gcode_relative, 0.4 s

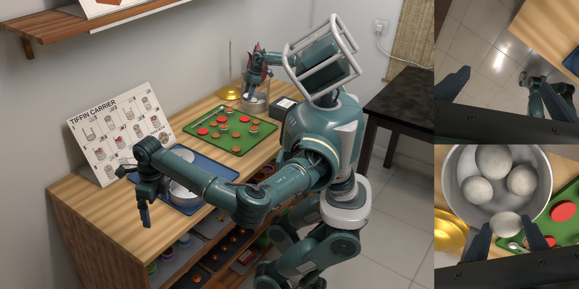R 432 -599 77, 23 15 -96, -54 84 1, 48. L 443 451 242, 1 1 -100, 0 -100 -1, 110. Base. Camera -2 1194 1050, 26 -78 -57, -95 -30 -3

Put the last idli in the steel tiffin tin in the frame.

T1 G91 G1 X0.1 Y0.0 Z-36.4 A0.0 B0.0 C0.0 S46.0
